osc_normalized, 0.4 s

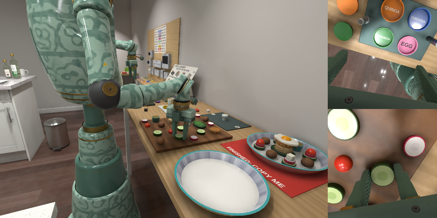R 307 -336 34, 0 0 -100, 51 -86 0, 37. L 307 353 192, 0 0 -100, 0 -100 0, 110. Base. Camera -33 -863 357, 42 85 -32, 90 -44 2

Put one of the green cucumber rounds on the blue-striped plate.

[-0.106, -0.442, 0.176, 0.000, 0.000, 0.000, 0.37, 0.000, 0.000, 0.000, 0.000, 0.000, 0.000, -1.00, 0.000, 0.000, 0.000]
